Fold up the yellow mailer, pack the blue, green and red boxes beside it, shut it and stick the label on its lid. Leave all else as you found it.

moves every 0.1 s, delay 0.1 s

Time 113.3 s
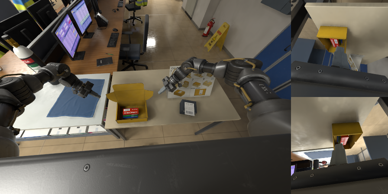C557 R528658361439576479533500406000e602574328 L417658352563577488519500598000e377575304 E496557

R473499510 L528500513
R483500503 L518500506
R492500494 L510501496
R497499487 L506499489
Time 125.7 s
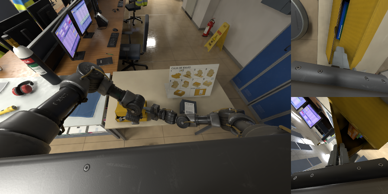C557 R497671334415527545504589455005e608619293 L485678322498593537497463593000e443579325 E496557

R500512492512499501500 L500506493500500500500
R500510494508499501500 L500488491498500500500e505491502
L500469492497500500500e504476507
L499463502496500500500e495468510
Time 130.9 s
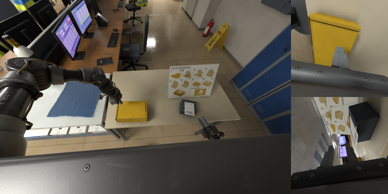C557 R600670316469500595500600500031e638612240 L455668345521598501498500600000e396566319 E496557

hold
hold
L499500499
L499500499
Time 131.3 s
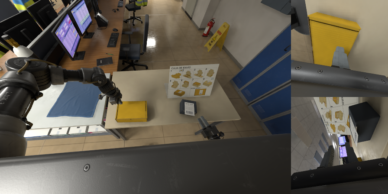C557 R600670316469500595500600500031e638612240 L455669345521598501498500600000e396566319 E496557

hold
hold
hold
R499518504e485516492
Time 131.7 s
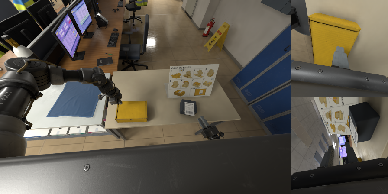C557 R600670316469500595500600500031e638612240 L455669345521598501498500600000e396566319 E496557

R497534509501500500500e470530487
R495540513e463535492
R495530517
R494518521
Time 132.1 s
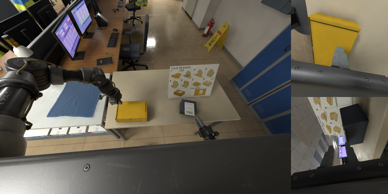C557 R598682321469499595500600501031e626623238 L455669345521598501498500600000e396566319 E496557

R493509524
R493503523
R493501520
R496499512
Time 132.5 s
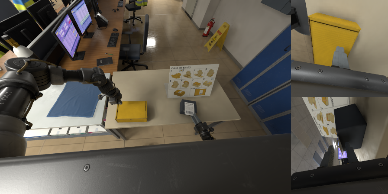C557 R596685329469499595500600501031e623626242 L455669345521598501498500600000e396566319 E496557

hold
hold
R500500499500500500468
hold
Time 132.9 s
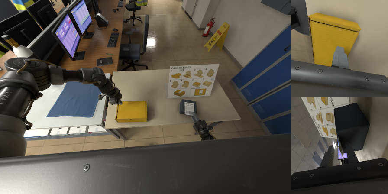C557 R595684331469500595500600500031e623626243 L455669345521598501498500600000e396566319 E496557

hold
hold
hold
hold
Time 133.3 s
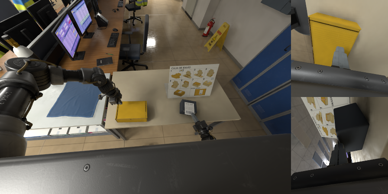C557 R595684331469500595500600500000e623626243 L455669345521598501498500600000e396566319 E496557

hold
hold
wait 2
R500496501
R501491502
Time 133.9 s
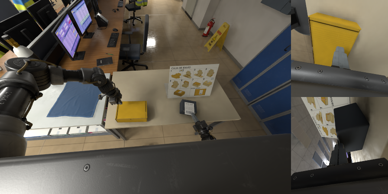C557 R595684331469500595500600500000e623626243 L455669345521598501498500600000e396566319 E496557

R501487505
R502486508
R502482512
R502483513500500500500
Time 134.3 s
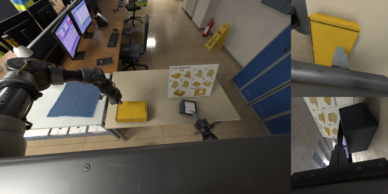C557 R596680333470500595500600500000e627623244 L455669345521598501498500600000e396566319 E496557

R503481515
R503479515
R502473512
R499468508
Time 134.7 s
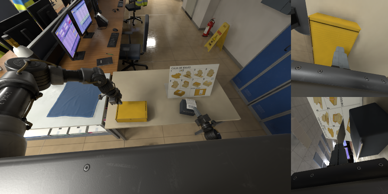C557 R597670339470500595500600500000e634616247 L455669345521598501498500600000e396566319 E496557

R484474503500499500500
R466485499499498500500
R451496497499497500500e492509506
R444501496499496500500e485515507
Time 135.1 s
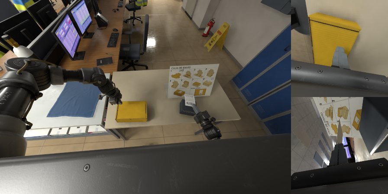C557 R586663339468501595500600499000e636613249 L455669345521598501498500600000e396566319 E496557

R440504494499496501500e480520506
R440504494499496500500
R440505494499496500500
R440504494499496500500
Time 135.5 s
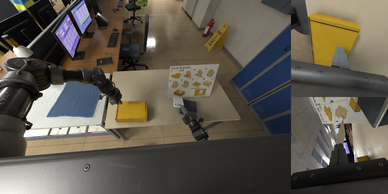C557 R563665337463502593500600498000e628621251 L455669345521598501498500600000e396566319 E496557

R439504494498496500500
R440504494498496500500
R440504495499496500500e466521507
R440504494499496501500e464521507
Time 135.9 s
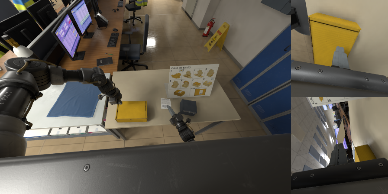C557 R542666335459504591500600496000e619628252 L455669345521598501498500600000e396566319 E496557

R441504494499496500500e463519507
R440505494498496500500e461518505
R441504495498496500500e459517505
R440504494498496500500e457516504
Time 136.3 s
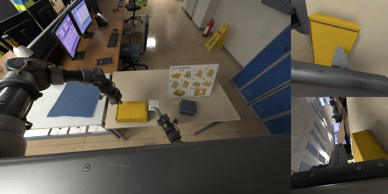C557 R516669333454505589500600494000e601638255 L455669345521598501498500600000e396566319 E496557

R440504494499496500500e456514504
R441504494499496500500e454512504
R441504494499496500500e453509504
R444504494498497500500e455507503
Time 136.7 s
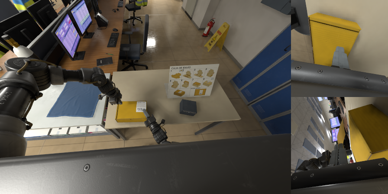C557 R496670331450506586500600493000e587641256 L455669345521598501498500600000e396566319 E496557

R462503496
R485501498499499500500
R499500500
hold
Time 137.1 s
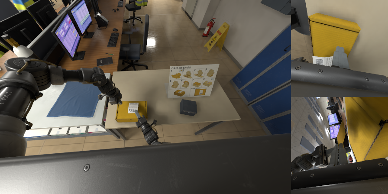C557 R483671330448507585500600492000e575643257 L455669345521598501498500600000e397566319 E496557

hold
hold
R500505499 L520506504
R500510499 L542511508
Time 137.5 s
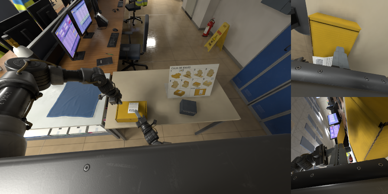C557 R483671330448507585500600492000e575643257 L455669345521598501498500600000e396566319 E496557

R501514499 L556518510499500500500
R502514500 L552520509e551517512
R501514499 L538526505
R499513498 L521527501
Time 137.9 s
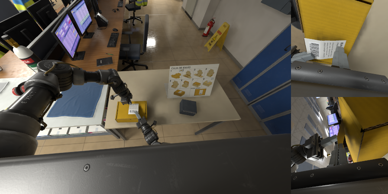C557 R483677330448507585500600492000e571644256 L476677348521598499499501600000e416574324 E496557

R498509498 L507524499
L501517499
hold
L499506500
